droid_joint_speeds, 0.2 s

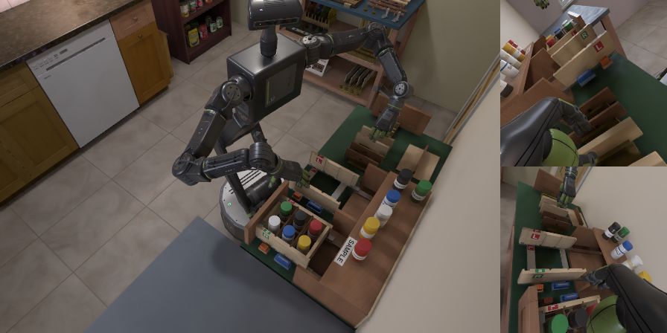R joints 47 63 -23 115 97 -87 -19, 408 -257 264, 0 0 -100, 48 88 0, 96, tips 15 -12 123, 21 106 124, 4 106 125, -13 107 122, -28 104 102. L joints 93 72 -110 99 124 -54 -68, 422 304 115, 0 0 -100, -21 98 0, 30, tips 15 -24 125, 24 -69 125, 6 -70 126, -10 -40 66, -21 -39 60. Torso joints 458. Base. Camera 823 -783 1213, -46 40 -79, 66 75 -1

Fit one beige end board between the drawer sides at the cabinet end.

[0.00, 0.00, 0.00, 0.00, 0.00, 0.00, 0.00, 0.00, 0.000, 0.000, 0.000, 0.000, 0.000, 0.000, 0.000, 0.000, 0.000, 0.000, 0.000, 0.000, 0.000, 0.000, 0.000, -0.02, -0.01, 0.00, 0.01, -0.01, 0.03, 0.00, 0.69, 0.000, 0.000, 0.000, 0.000, 0.000, 0.000, 0.000, 0.000, 0.000, 0.000, 0.000, 0.000, 0.000, 0.000, 0.000, 0.000, 0.000, 0.000, 0.00]
